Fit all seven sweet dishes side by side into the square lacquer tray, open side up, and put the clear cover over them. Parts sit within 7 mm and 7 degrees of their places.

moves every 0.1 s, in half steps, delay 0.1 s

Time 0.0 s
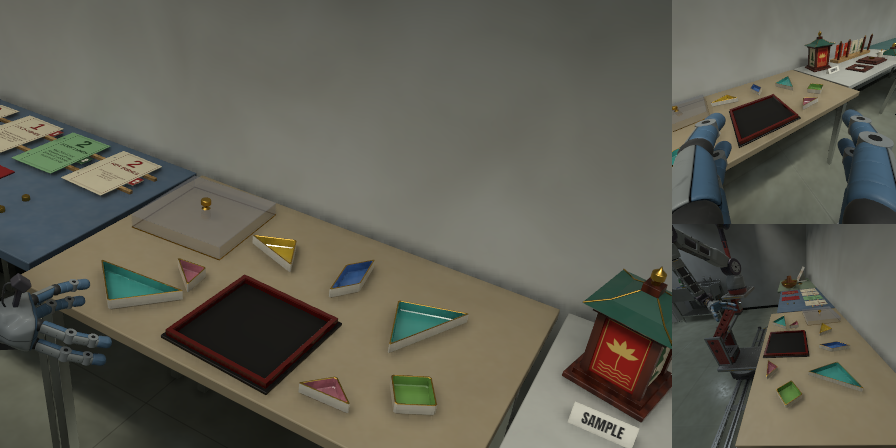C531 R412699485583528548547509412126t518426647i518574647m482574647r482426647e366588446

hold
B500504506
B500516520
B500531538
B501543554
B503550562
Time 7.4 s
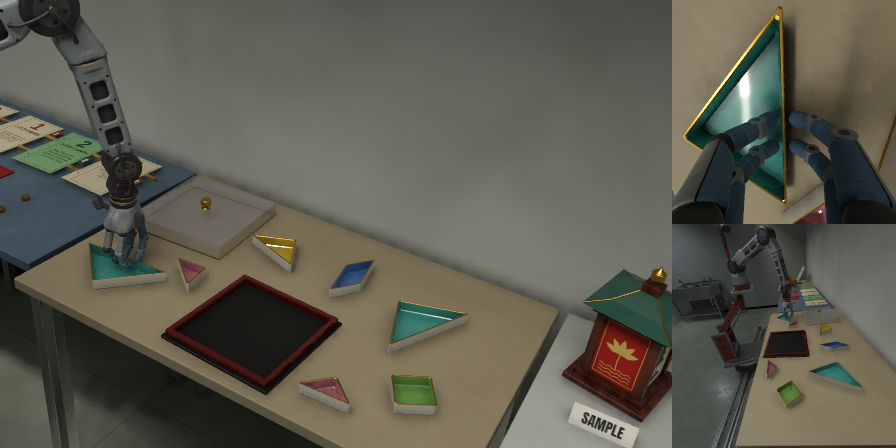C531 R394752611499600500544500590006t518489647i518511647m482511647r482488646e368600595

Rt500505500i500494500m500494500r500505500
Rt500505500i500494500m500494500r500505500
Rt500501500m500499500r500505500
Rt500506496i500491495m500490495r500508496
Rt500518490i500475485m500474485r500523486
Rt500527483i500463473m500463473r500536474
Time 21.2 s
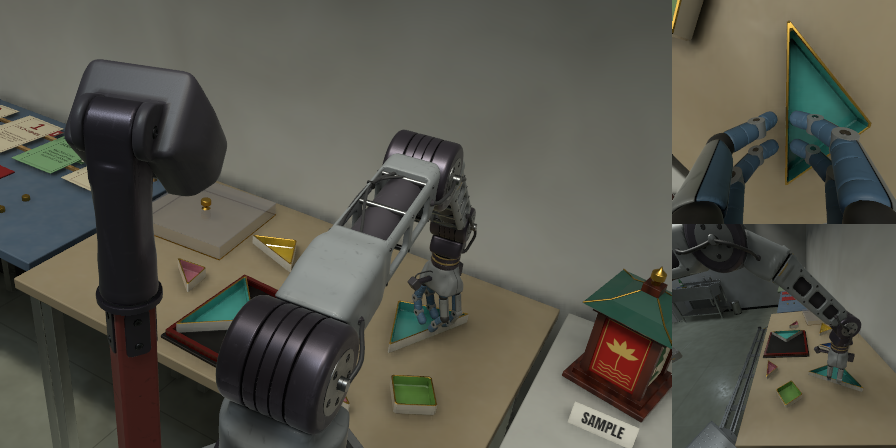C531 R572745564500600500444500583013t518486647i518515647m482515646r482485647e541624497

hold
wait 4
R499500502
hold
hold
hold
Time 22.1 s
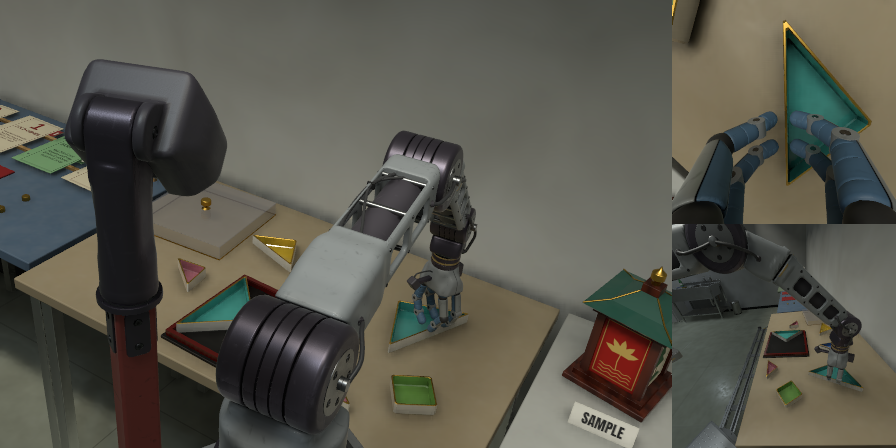C531 R572745564500600500444500583013t518486647i518515647m482515646r482485647e541624497

R499508502
R498516503500502500500
R498526503
R499528502
R499524502
R500514500
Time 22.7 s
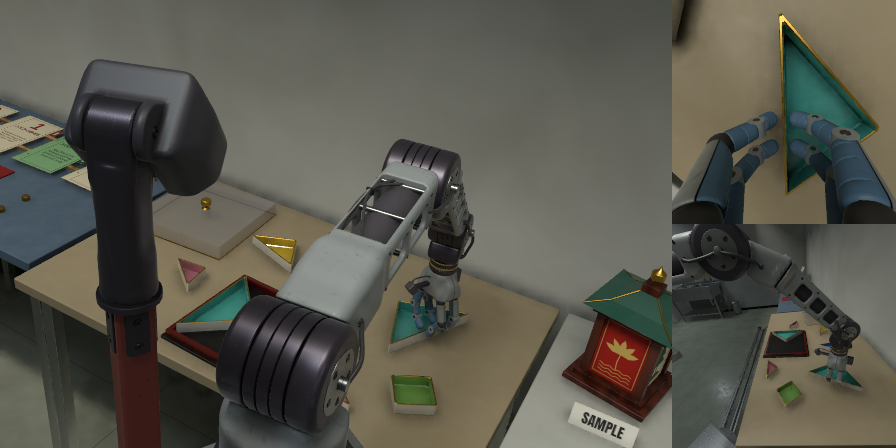C531 R571750565500600500444500583013t518486647i518515647m482515646r482485647e541629497

R500508500
hold
hold
hold
R500500500t500503500i500496500m500497500r500503500
R500502500t500505500i500494500m500495500r500505500
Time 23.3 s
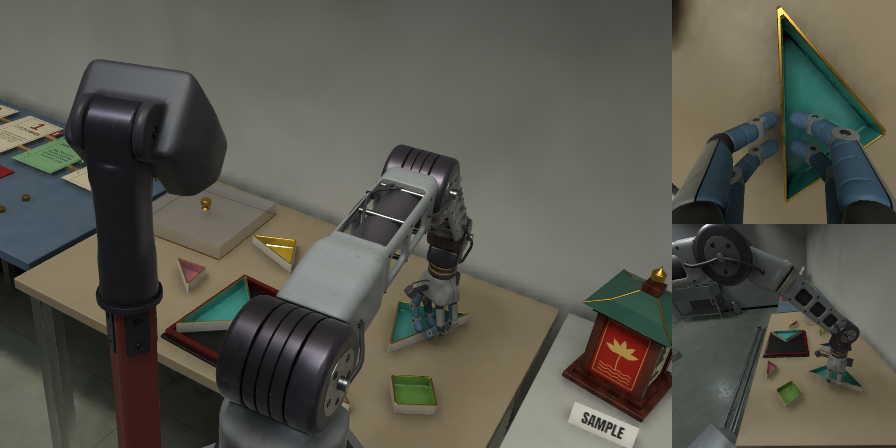C531 R571751565500600500444500583010t518487647i518513647m482513647r482487647e541630497

Rt500505500i500494500m500495500r500505500
Rt500505500i500494500m500495500r500505500
Rt500505500i500494500m500495500r500505500
Rt500500499i500499499m500495500r500505500
Rt500506497i500490495m500492496r500509496
Rt500517491i500474485m500476486r500524486
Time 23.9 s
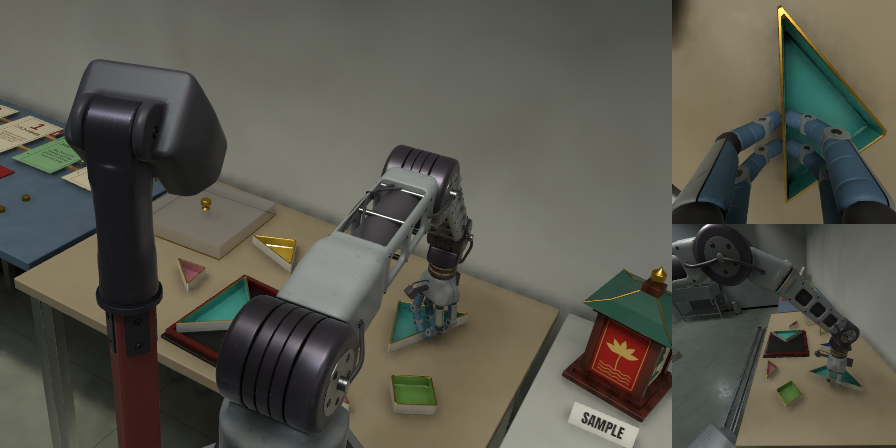C531 R571752565500600500445500583000t518492646i518507647m482508647r482492647e541630497

Rt500527484i500462474m500464474r500536474
R500496500t500528482i500460471m500462472r500538471
R500478500i500461471
R498456499503500500500r500537472
R492438497505500496500r500537473
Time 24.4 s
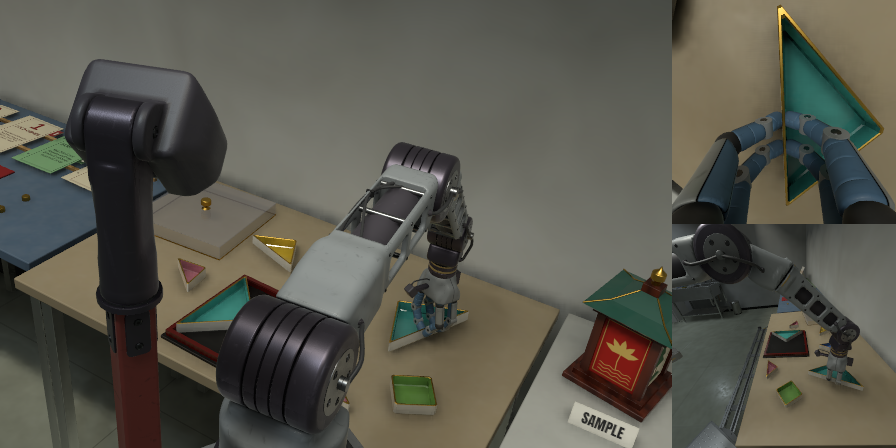C531 R571748565500600501445500583000t518494645i518507646m482507646r482494645e541626497

R480430493505502496500
R444432485507506497500
R410442475507510497500
R384458467507518497500
R376470464507526497500
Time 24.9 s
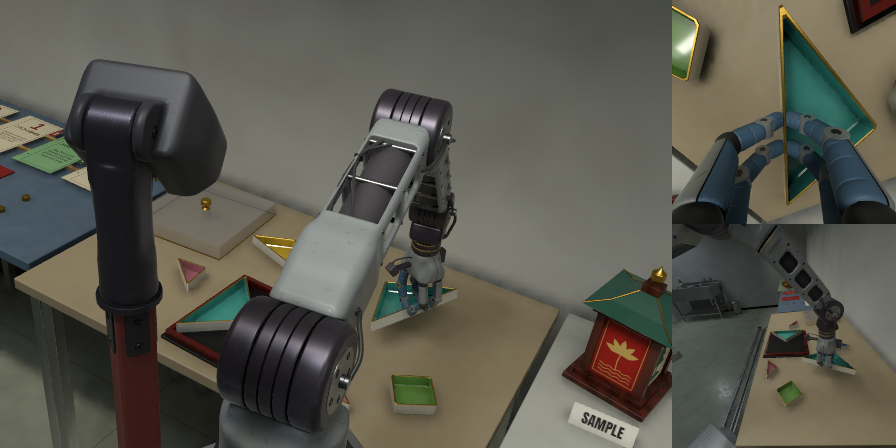C531 R551732559504600507453496588000t518494645i518507646m482507646r482494645e530602495

R373478462507534500500
R372482463506538502500
R372488463505540503500
R372492463502540504500
R372496463502540504500
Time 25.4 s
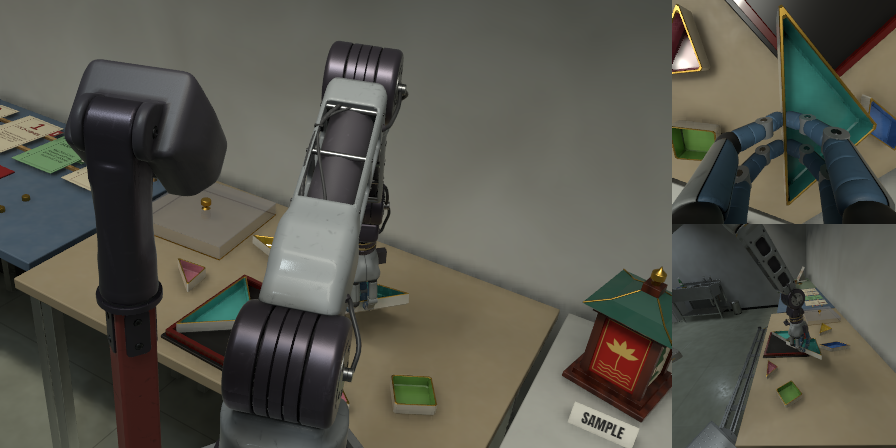C531 R521729550506599509482492598000t518494645i518507646m482507646r482494645e510588493

R372498463502540504500
R372502463502540504500
R373504464504540505500
R372508463504540505500
R375514463503540507500
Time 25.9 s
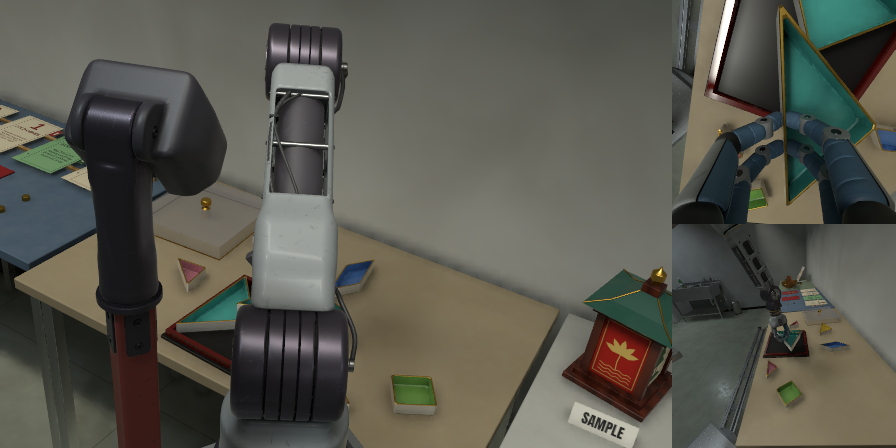C531 R488730541506599510517489598000t518494645i518507646m482507646r482494645e488584491

R379522463501540506500
R388526468502538504500
R412528475502534504500
R441526483502530504500
R468520490500522503500
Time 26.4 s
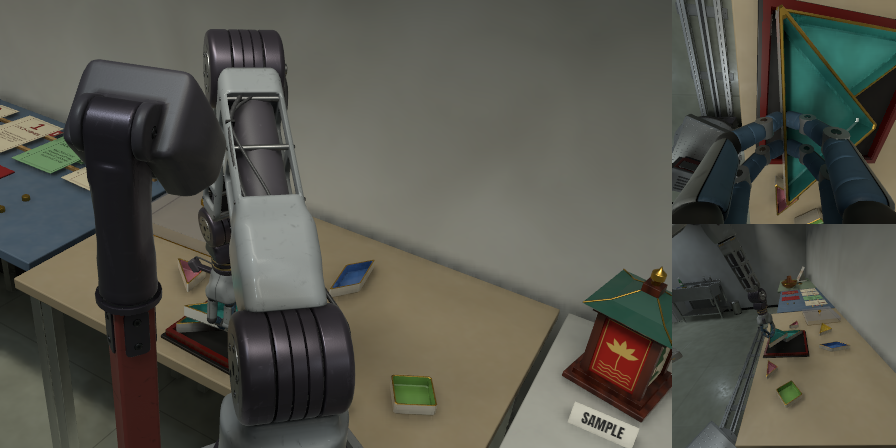C531 R463737534506599509548489587000t518494645i518507646m482507646r482494645e471589491

R482512495502514501500
R494506498502508501500
R497504500
hold
hold
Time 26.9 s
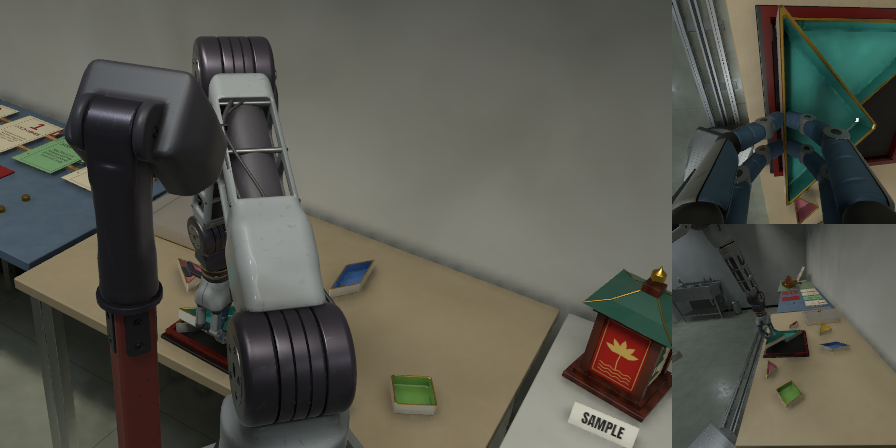C531 R460739533506599509554489584000t518494645i518507646m482507646r482494645e469590491

Rt500526484i500460470m500462471r500536474
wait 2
R503504495507502497500
R505512493510502497500
R500520493508500499500
R500526497
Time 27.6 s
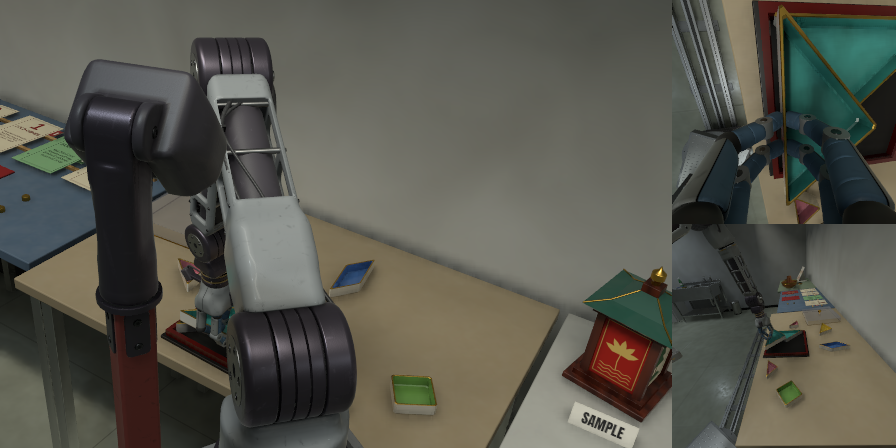C531 R461741532507599513554485583000t518494645i518507646m482507646r482494645e468592491

R498526499
R502526501
R500520500
R497514500
R494510498
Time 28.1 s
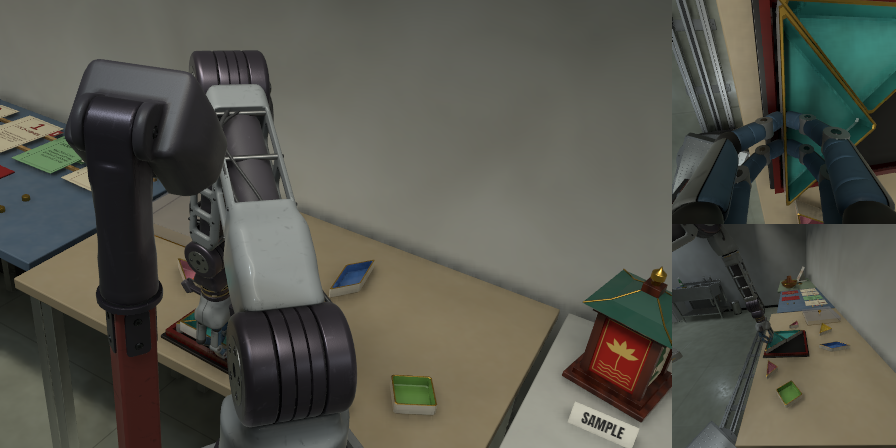C531 R461747532507599514554485583000t518494645i518506646m482507646r482494645e467597494

R497508498
R498504499
hold
hold
R500494500
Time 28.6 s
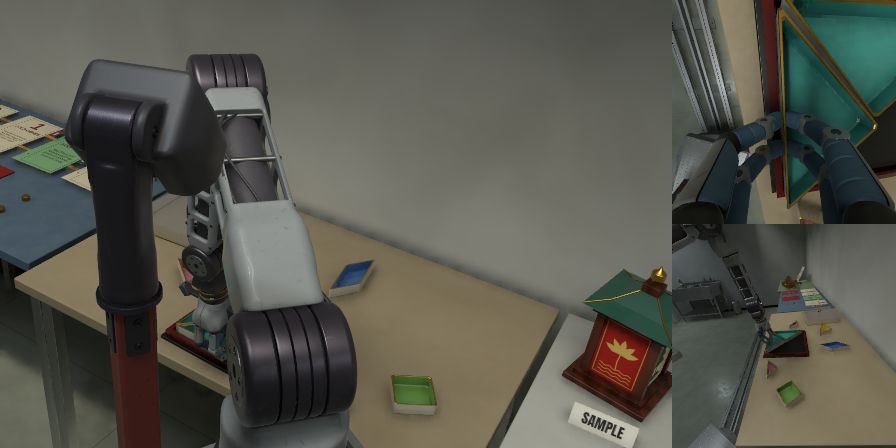C531 R460748532508599514554484583000t518494645i518507646m482507646r482494645e466598494

R500484500
R500472500
R500464500
R500466500
R500470503
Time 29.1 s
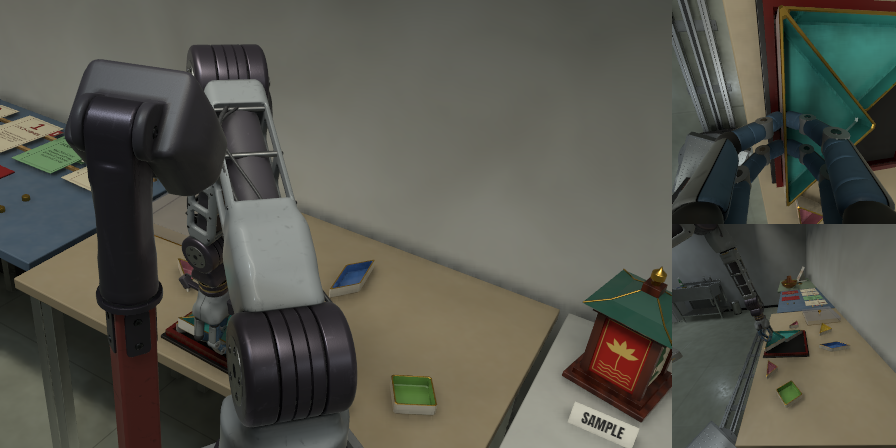C531 R460742532507599514554484583000t518494645i518507646m482507646r482494645e467592491

R502478501
R500484500i500460469r500535475
hold
hold
R500498500
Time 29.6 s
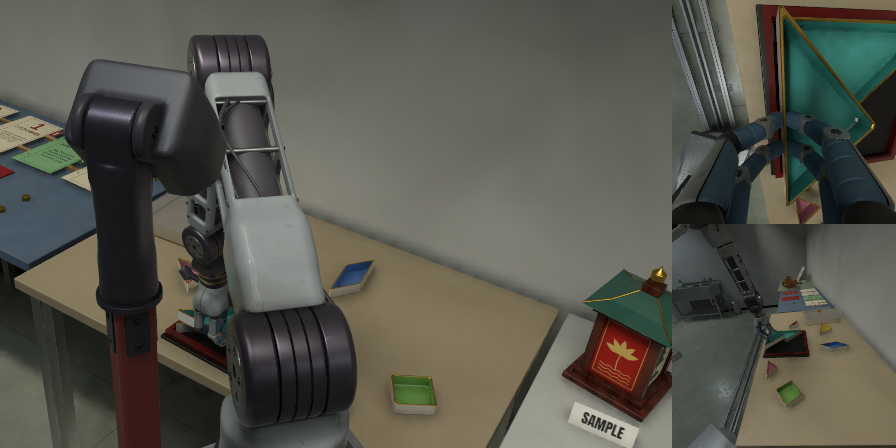C531 R460739532507599514554485583000t518494645i518507646m482507646r482494645e467590490

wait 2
R503504502
R508510503
R506520502
R502526501
R499528502
R499526502
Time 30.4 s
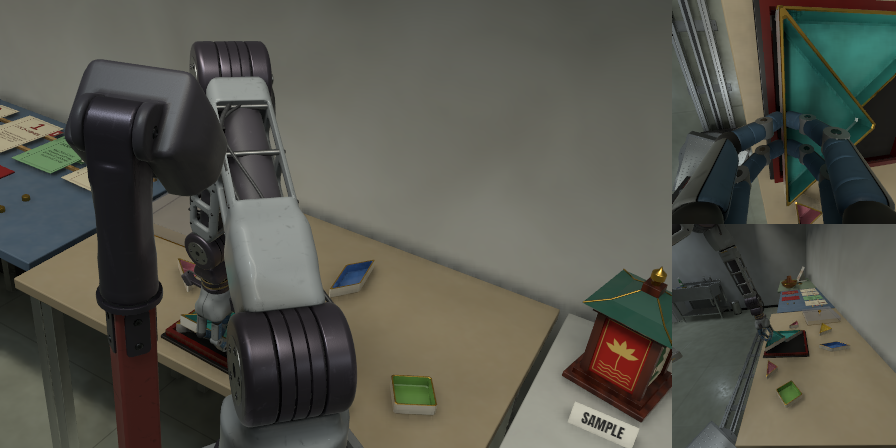C531 R461744532507599514554485583000t518494645i518507646m482507646r482494645e467594493

R498520499
R497514498
R497510498
R496510499
Rm500461471r500534477
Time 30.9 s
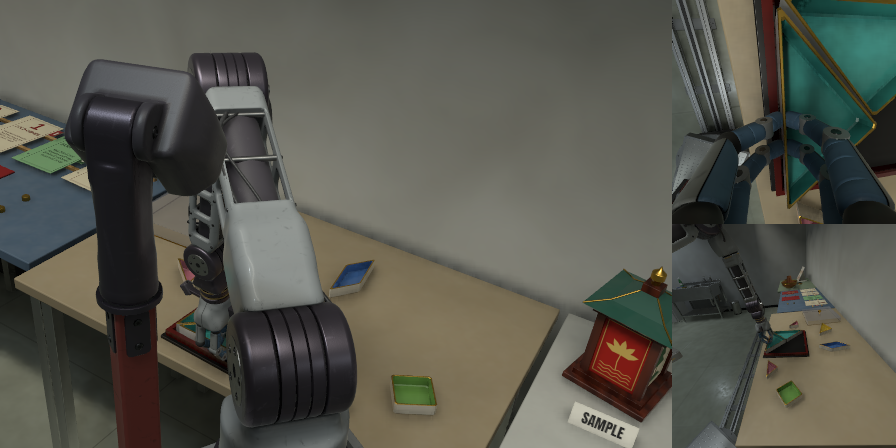C531 R461748532507599514554484583000t518494645i518507646m482507646r482494645e466598494

hold
hold
R500496500
R500486500
R500474500
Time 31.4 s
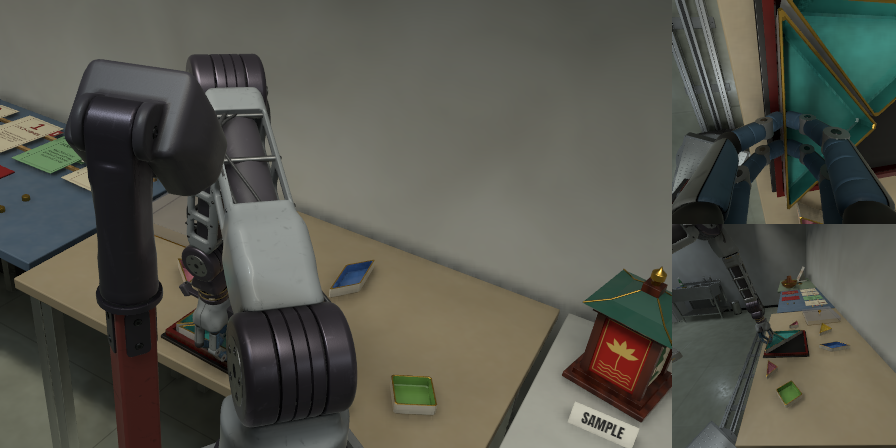C531 R460748532508599514554484583000t518494645i518507646m482507646r482494645e466597494

R500464500
R500464500
R500468503
R502478501
R500486500
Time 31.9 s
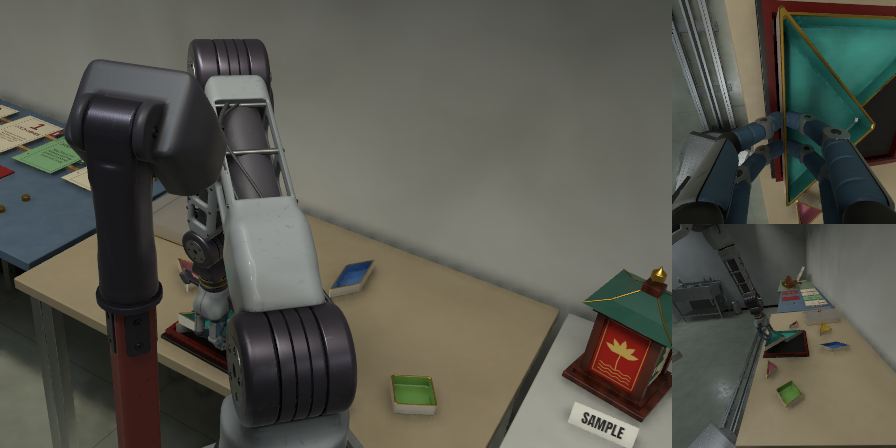C531 R460740532507599514554485583000t518494645i518507646m482507646r482494645e467591491

R500492500
hold
hold
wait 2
R502504501503500500500
R504510501
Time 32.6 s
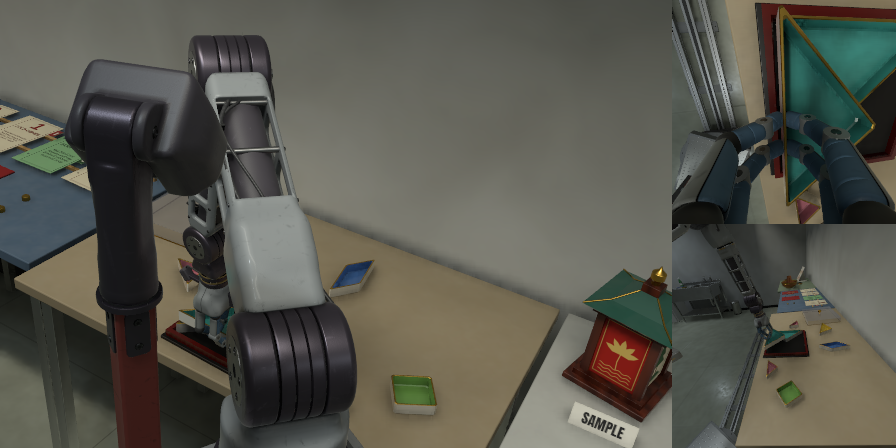C531 R461739532507599514554484583000t518494645i518507646m482507646r482494645e467590491

R504520501
R502526501
R499528502
R499526502t500525485i500459468m500461470
R499520502
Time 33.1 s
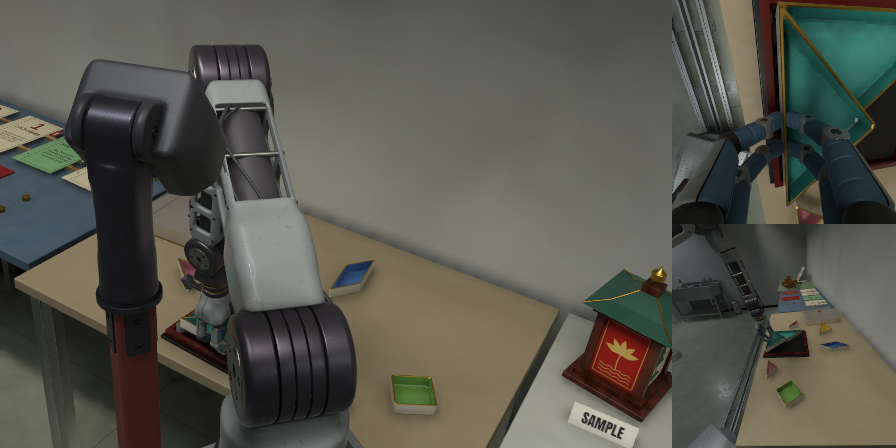C531 R461746532507599515554484583000t518494645i518507646m482507646r482494645e467596493

R497514500
R497510498
R497510498
hold
hold
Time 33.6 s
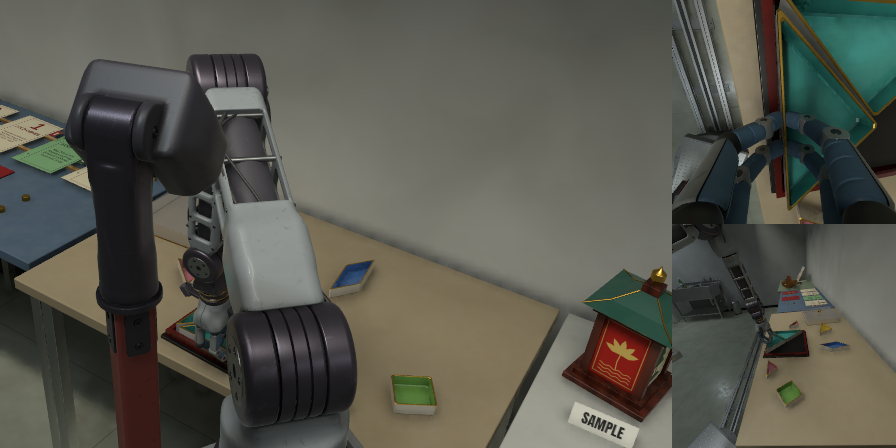C531 R461749532508599515554483583000t518494646i518506646m482507645r482494645e466598494

hold
R498498499
R498488499
R500476500
R502464501
R500464503
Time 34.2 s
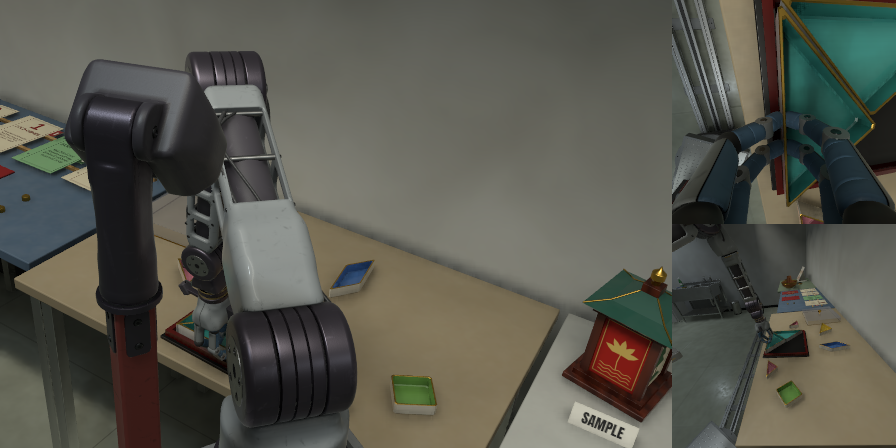C531 R460746532508599515554484583000t518494646i518506646m482507646r482494645e466594492

R499468502
R500478500
R500484500
hold
hold
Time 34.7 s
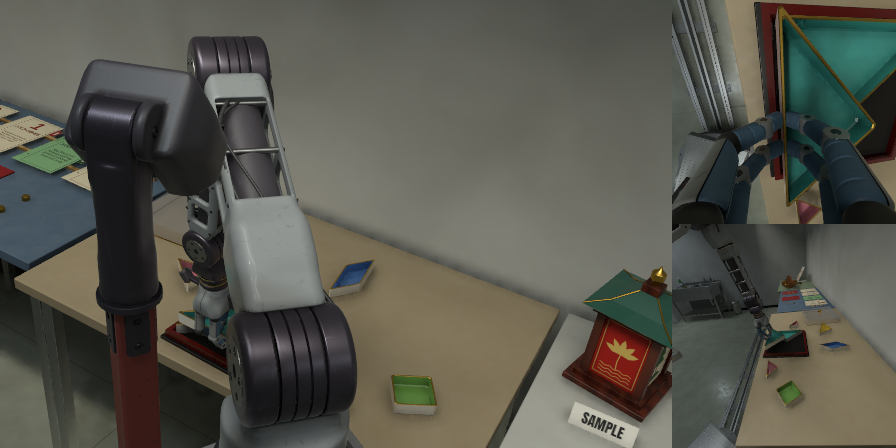C531 R460740532507599515554484583000t518494646i518506646m482507646r482494645e467590490

hold
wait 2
R503502502
R506508502
R504518501502500501500
R503526500
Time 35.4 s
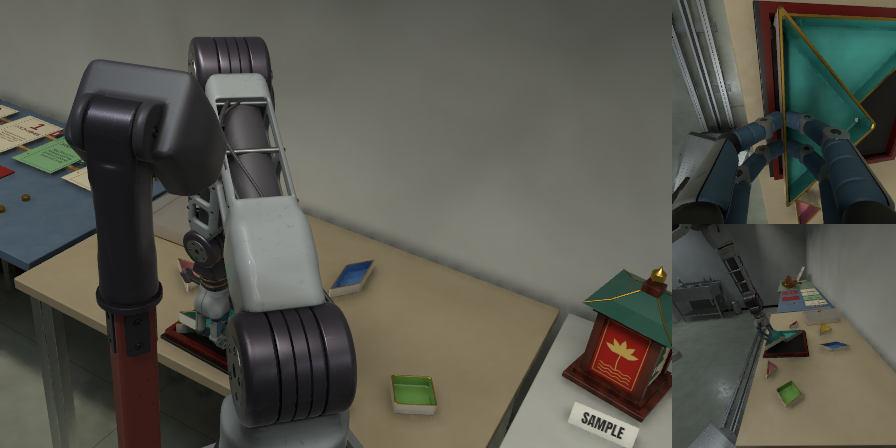C531 R461741532507599515554484583000t518494646i518506646m482507646r482494645e468592491

R500528500
R500526500
R497520500
R496514502
R496512499t500526484i500459467r500534478
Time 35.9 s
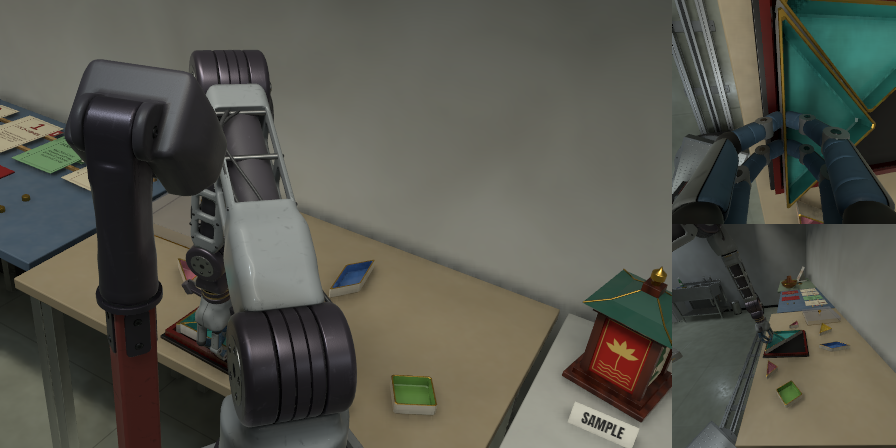C531 R461748532507599515554483583000t518493646i518506646m482507645r482494645e466597494

R497510500
R497506500
hold
hold
hold
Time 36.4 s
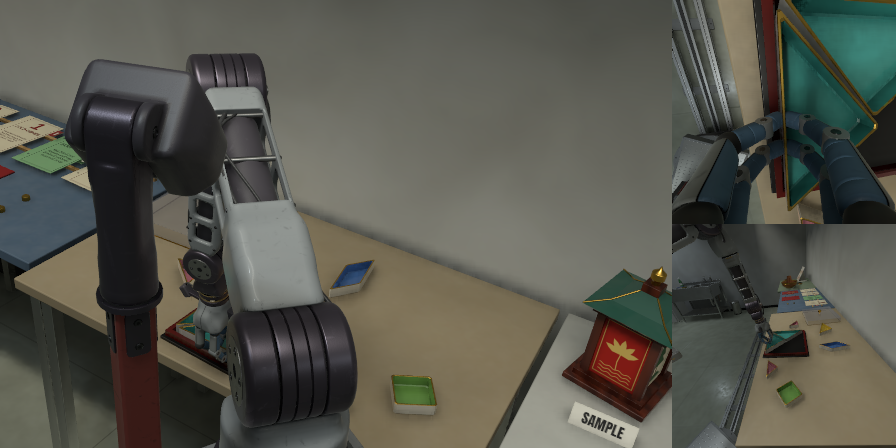C531 R461749532508599515554483583000t518494646i518506646m482507645r482494645e466598494

R499498502
R499490502
R500478500
R502466501
R500464503
R500468503
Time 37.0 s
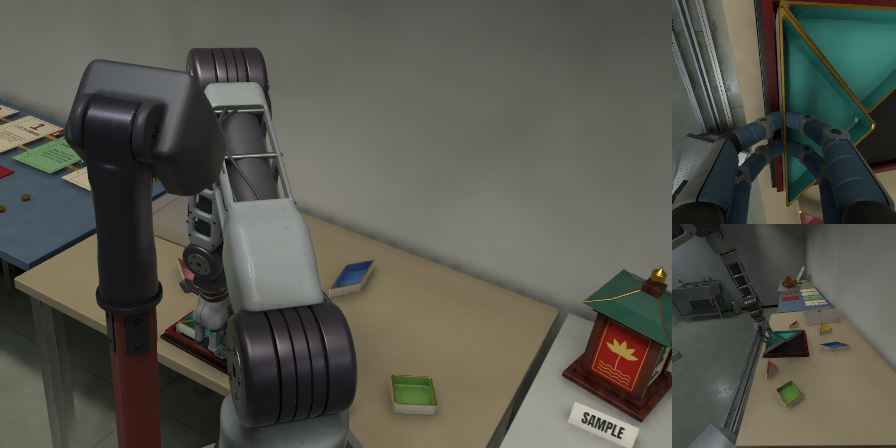C531 R461743532507599516554483583000t518494646i518506646m482507645r482494645e467593492

R500478500
R499484502
R499492502
hold
hold
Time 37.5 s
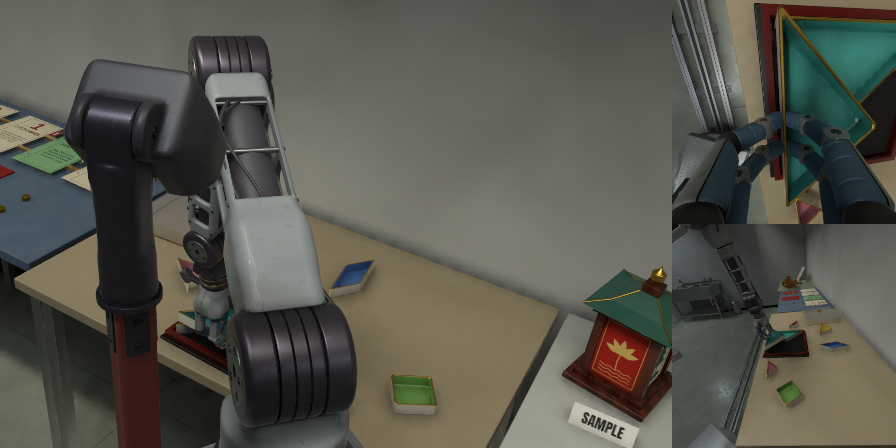C531 R461740532506599515554484583000t518494646i518506646m482507645r482494645e467590490

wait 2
R503502500500498500500
R506508499
R504516501
R502524501
R502528501
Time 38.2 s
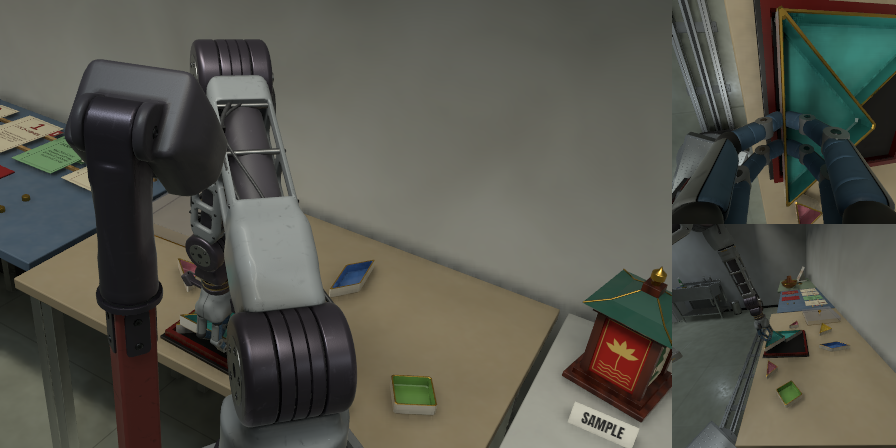C531 R461744532506599515553484583000t518494646i518506646m482507645r482494645e468593492

R502526501
R497520500
R494514501500500500500
R494512501
R494510501
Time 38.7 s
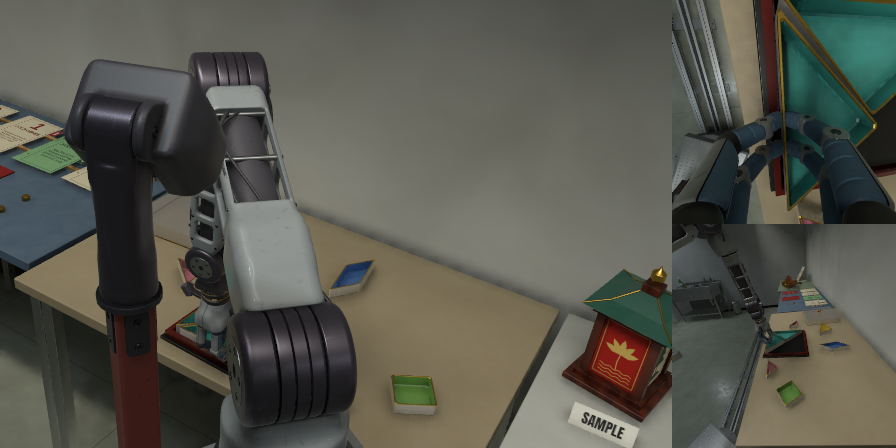C531 R461749531507599515553484583000t518494646i518506646m482507645r482494645e466597494

Ri500459466r500533479
hold
R500506500
hold
hold
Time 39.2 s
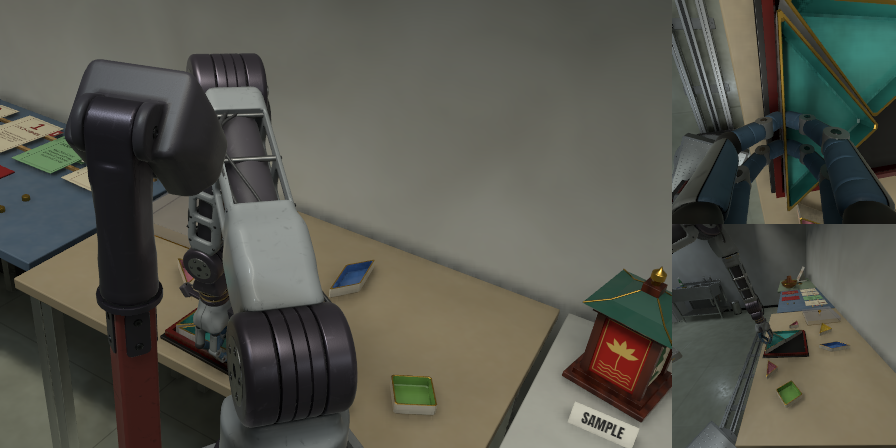C531 R461749531507599515553484583000t518494646i518506646m482507645r482494645e466598494

R500498500
R500490500
R500476500
R499466502
R500464503
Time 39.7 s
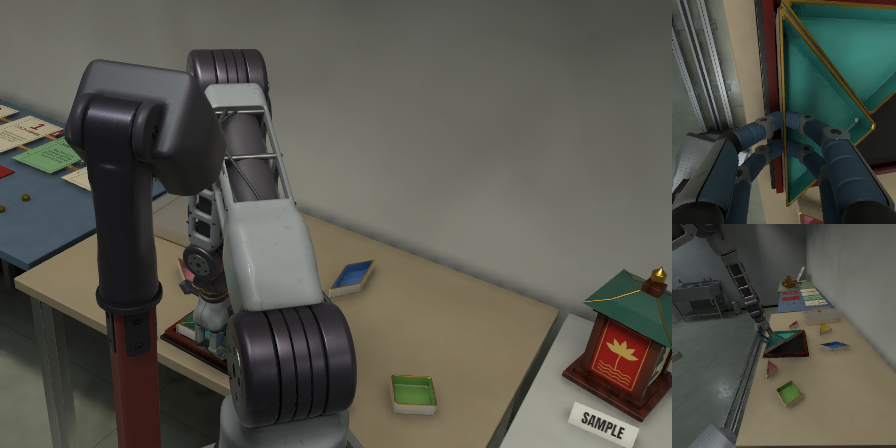C531 R460744531506599515553484583000t518494646i518506646m482507645r482494645e467594492

R500468503
R500478500
R499486502
R500492500
hold
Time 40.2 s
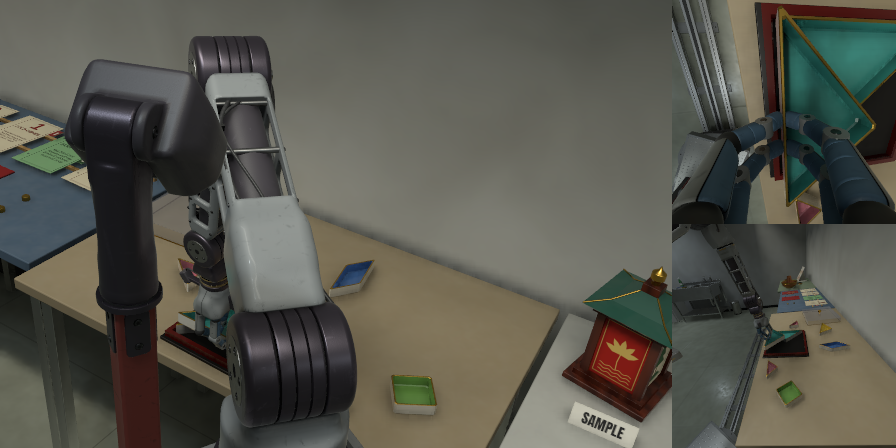C531 R461740531506599515553484583000t518493646i518506646m482507645r482494645e468590490

hold
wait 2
R496502502
R492508504
R495518504
R499526502
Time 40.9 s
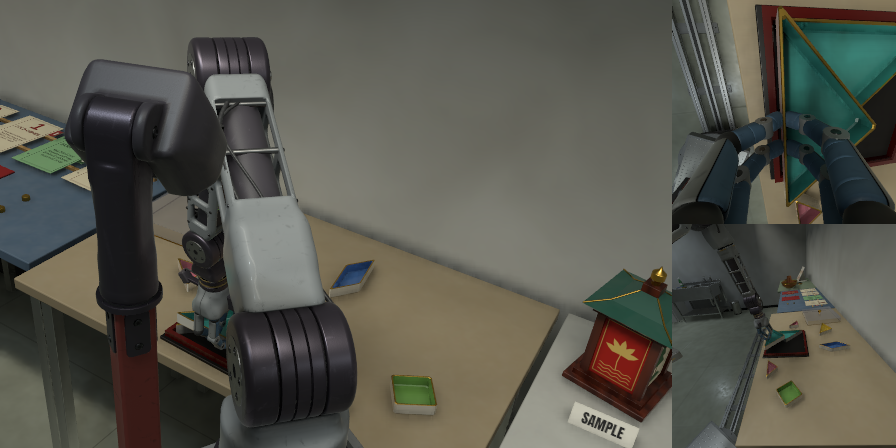C531 R460742532506599515553484583000t518493646i518506646m482507645r482494645e467592491

R500528500
R499526502
R498518503
R498514503
R496510502
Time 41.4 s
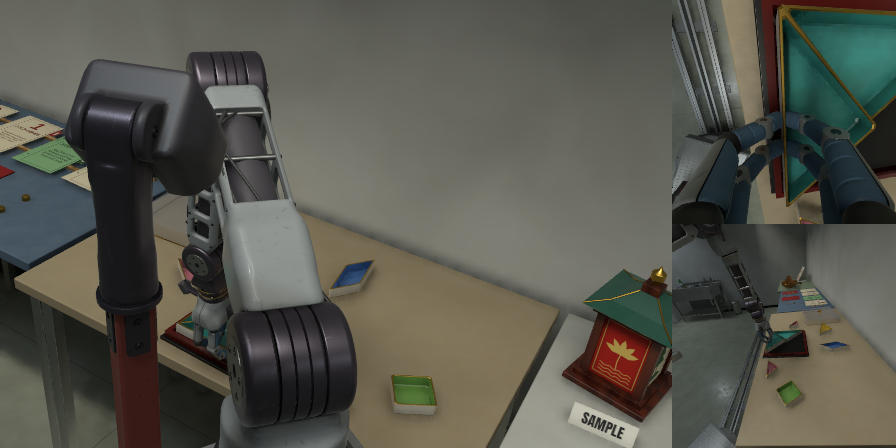C531 R459748532506599515553484583000t518494646i518506646m482507645r482494645e466597494

R495508504
R495502504
hold
hold
R499502502t500514493i500476486m500478488r500518491
Rt500501500i500499500m500499500r500501500
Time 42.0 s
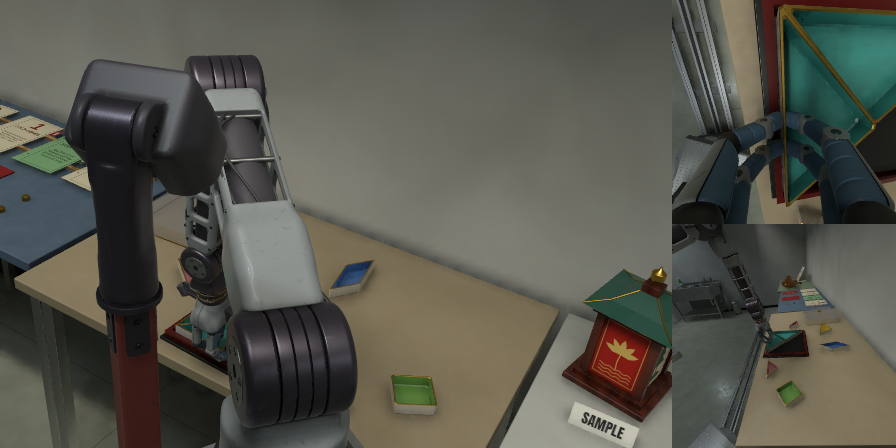C531 R459749532506599515553484583000t518494646i518506646m482507645r482494645e465598494

Rt500499500i500501500m500500499r500499500
Rm500499499
Rt500498500i500499499m500499499r500499500
Rt500498500i500499499m500499499r500498500
Rt500494500i500503499m500503499r500494501
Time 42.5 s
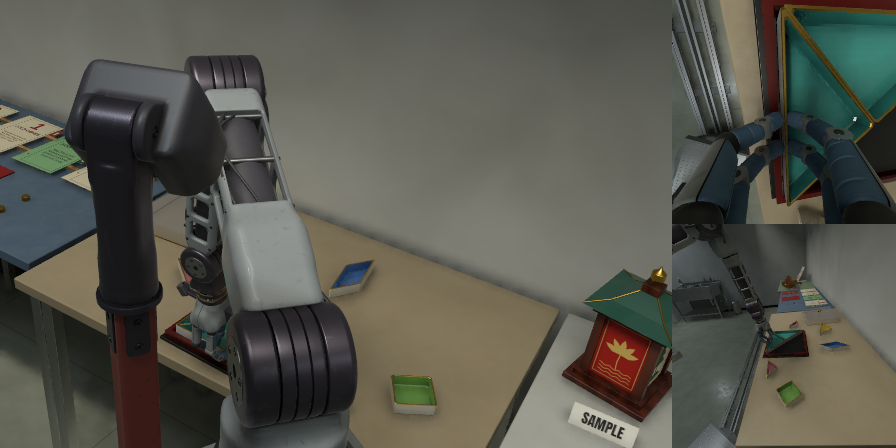C531 R459749533506599515553484583002t518493645i518510647m482510647r482493645e465598494

Rt500492501i500505499m500504499r500492501
Rt500491502m500504500r500490502
Rt500492502m500502501r500490502
R500496500497500500500t501493502i500501500r500491502
R500484500496500502500t500497501i500498499r500497501
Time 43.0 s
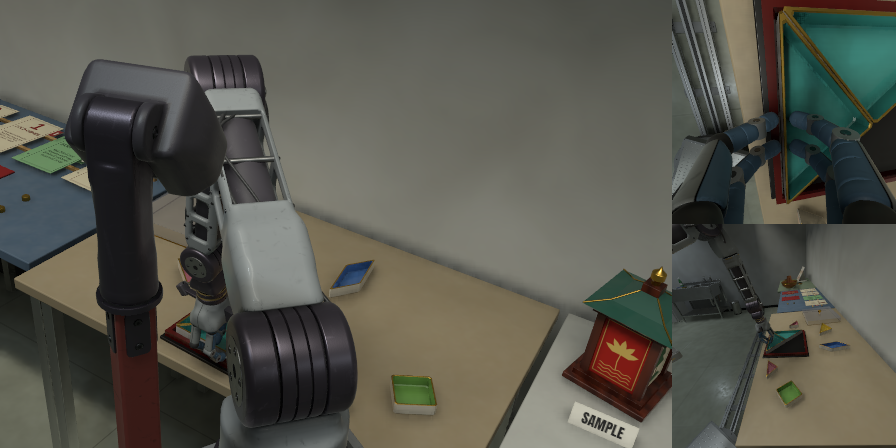C531 R459749533506599515553484583015t518483646i518515646m482514646r482485646e465598494

R502464501493500503500t500505499i500493498m500494498r500506499
R503444502489500505500t500512496i500486495m500487495r500516495
R502432501487500505500t500500501i500502501m500501500r500499500
R499426502485500507500t500497501m500506502r500495502
R499432502487500505500t500496502
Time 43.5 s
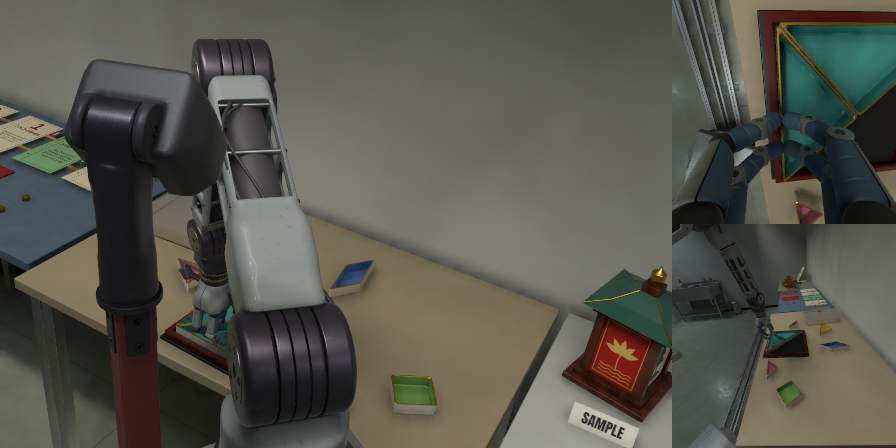C531 R459735532502600505554494584009t518487646i518511645m482511645r482488645e470587490

R500448503489500505500
R500468500493500503500
hold
hold
hold
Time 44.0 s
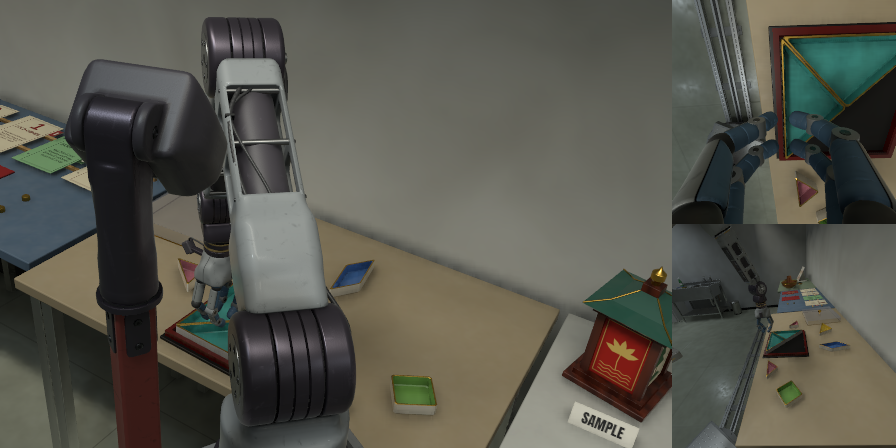C531 R459727533500600500554500584012t518486647i518514646m482514646r482486646e472583487

R500500500
hold
B502501498
B506503493
B511506487
B515509481
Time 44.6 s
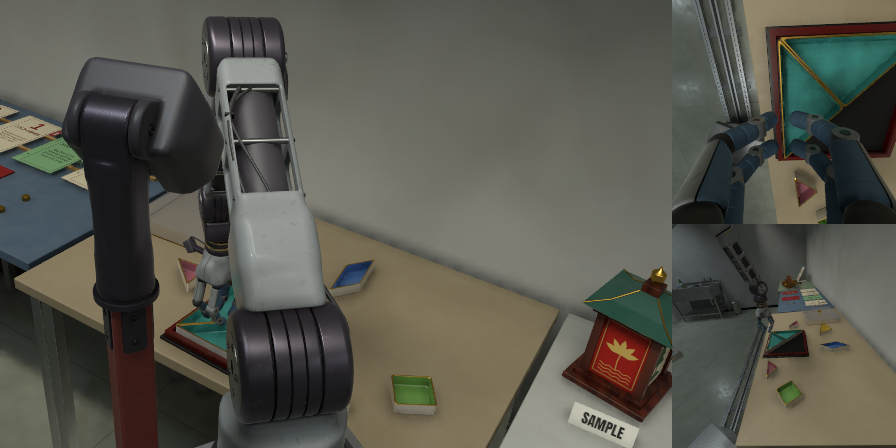C531 R460727535500600500555500583012t518486647i518514646m482514646r482486646e472583489

B519512476
B524514470
B529518465
B532522460
B535525456
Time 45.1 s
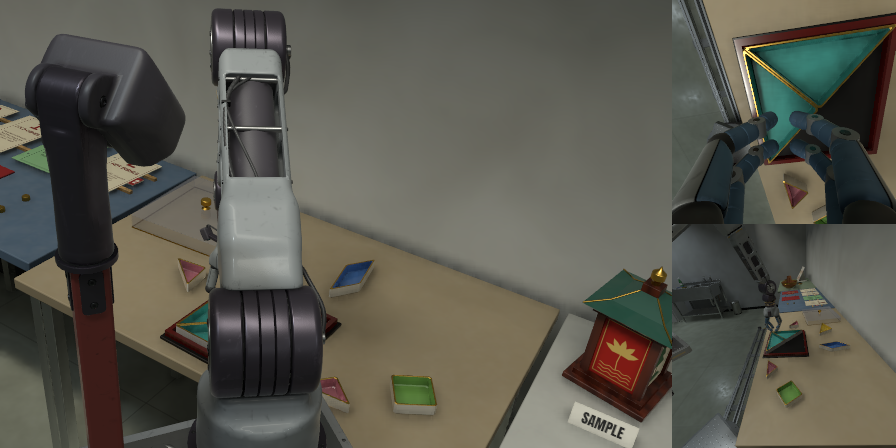C531 R465727547500600500564500577012t518486647i518514646m482514646r482486646e472583501

B539529451
B542534447
B544539444
B545543441
B547547438
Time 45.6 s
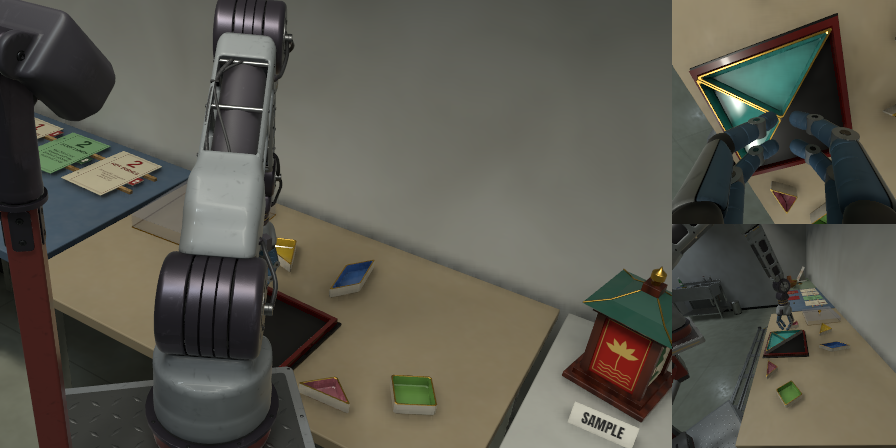C531 R475727567500600500579500561012t518486647i518514646m482514646r482486646e472583518

B547552435
B546557433
B544560432
B542563431
B540566430
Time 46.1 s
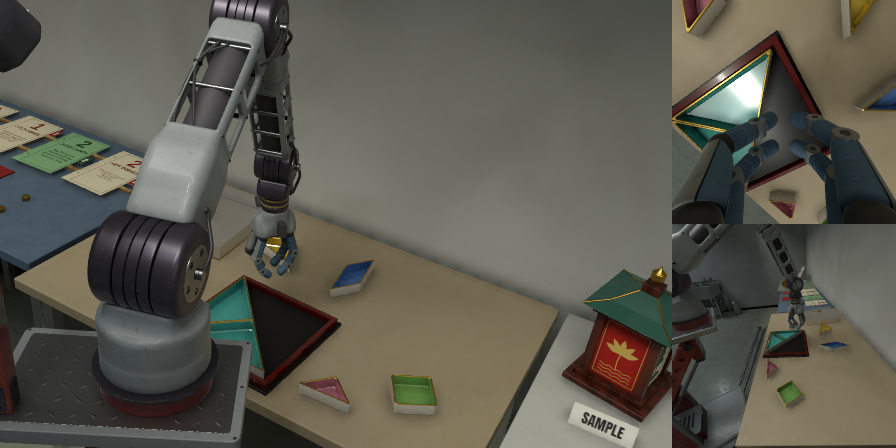C531 R482727579500600500591500542012t518486647i518514646m482514646r482486646e470583534

B537568430
B532570431
B528570432
B524569433
B520567435
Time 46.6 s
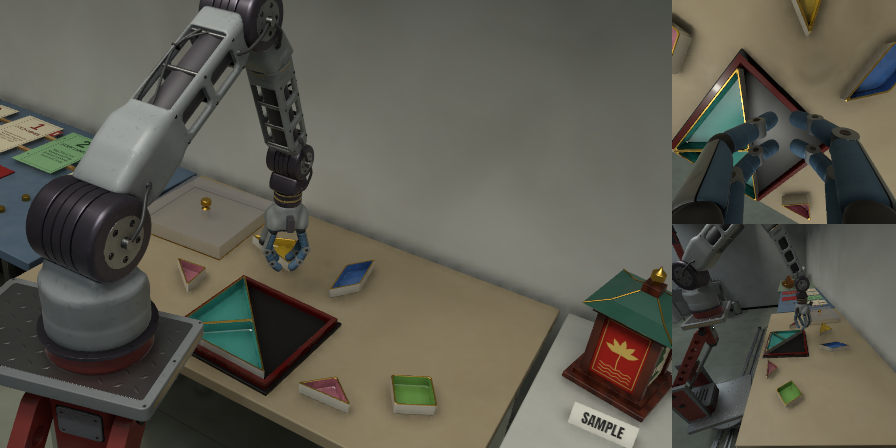C531 R489727584500600500598500519012t518486647i518514646m482514646r482486646e465583543

B516565437
B512562440
B508559443
B506554447
B504549451
